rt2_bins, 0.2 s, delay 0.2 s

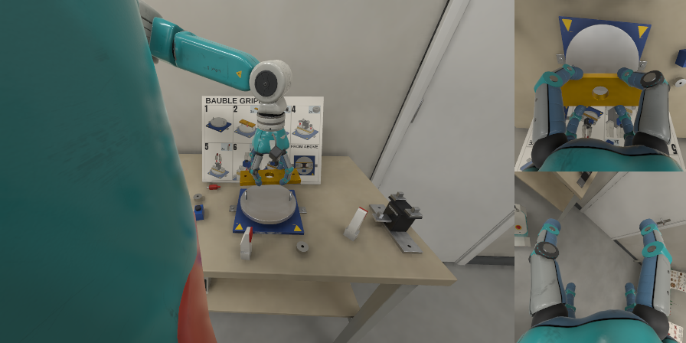R 330 -370 432, 57 50 -66, 73 -67 13, 126, tips 0 -73 123, 72 0 123, 0 72 123, -72 0 123. L 334 377 123, 3 1 -100, -96 -29 -3, 69, tips 0 40 122, 40 0 123, 0 -42 123, -42 0 123. Base. Head 60 33. Camera 121 77 369, 42 72 -54, 86 -51 0

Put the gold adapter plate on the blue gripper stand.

0 128 128 128 128 128 128 0 128 128 128 128 128 128 128 128 128 128 128 128 128 128 126 128 128 126 145 128 128 128 128 128 128 128 128 128 128 128 128 128 128 128 128 128
